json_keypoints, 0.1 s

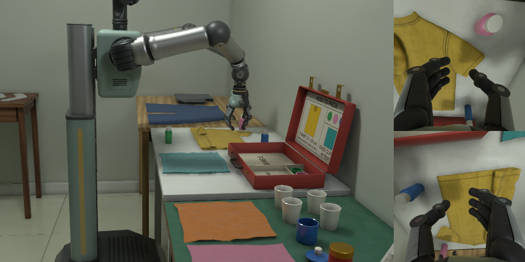R 571 -89 878, 0 0 -100, -100 6 0, 36, tips 0 -28 145, 23 26 147, 0 26 147, -23 26 146. L 647 153 874, 0 0 -100, 100 -4 0, 38, tips 0 29 145, 23 -26 146, 0 -27 147, -23 -27 147. Base. Camera 11 -1926 1312, 19 95 -24, 98 -19 3
{"right": {"points": [571.0, -89.1, 997.9, 599.0, -90.3, 877.8, 542.7, -87.1, 877.9], "thumb": [0.0, -27.6, 145.0], "index": [23.0, 26.4, 146.5], "middle": [0.0, 26.5, 146.8], "ring": [-23.0, 26.4, 146.4]}, "left": {"points": [646.8, 153.7, 993.9, 675.5, 152.1, 873.9, 618.0, 154.4, 873.8], "thumb": [0.0, 28.6, 144.5], "index": [23.0, -26.2, 146.3], "middle": [0.0, -26.7, 146.7], "ring": [-23.0, -26.6, 146.6]}, "base": [0.0, 0.0, 0.000]}

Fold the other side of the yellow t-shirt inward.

{"right": {"points": [570.4, -89.3, 998.6, 598.3, -90.7, 878.5, 542.2, -87.4, 878.6], "thumb": [0.0, -27.7, 145.0], "index": [23.0, 26.1, 146.8], "middle": [0.0, 26.2, 146.8], "ring": [-23.0, 26.1, 146.6]}, "left": {"points": [646.2, 154.1, 993.9, 675.2, 152.3, 873.9, 617.2, 154.6, 874.0], "thumb": [0.0, 28.8, 144.5], "index": [23.0, -26.4, 146.3], "middle": [0.0, -27.4, 146.2], "ring": [-23.0, -26.8, 146.6]}, "base": [25.6, -10.7, 0.000]}
